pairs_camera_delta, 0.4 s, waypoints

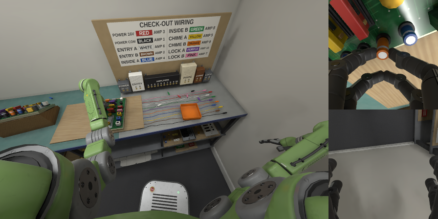R 565 235 561, 0 62 79, -12 -78 61, 126, tips 18 -74 147, 18 74 147, -18 74 147, -18 -74 147. L -471 1 805, -25 51 82, -36 74 -57, 11, tips 18 12 146, 18 -15 147, -18 -4 143, -18 6 143. Base. Camera 713, 0 -62 -79

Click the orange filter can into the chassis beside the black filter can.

R: position x=+1 y=+0 z=+0 rotation rx=+0.1 ry=-0.5 rz=-0.2 middle middle_x=+0 middle_y=+0 middle_z=+0 | L: position x=+1 y=+10 z=+12 rotation rx=+0.0 ry=-0.4 rz=+0.3 grip=-11 thumb thumb_x=+0 thumb_y=-28 thumb_z=-16 index index_x=+0 index_y=+41 index_z=-26 middle middle_x=+0 middle_y=+29 middle_z=-20 ring ring_x=+0 ring_y=-30 ring_z=-20 | base forward=+0 left=+0 turn_left=+0.0
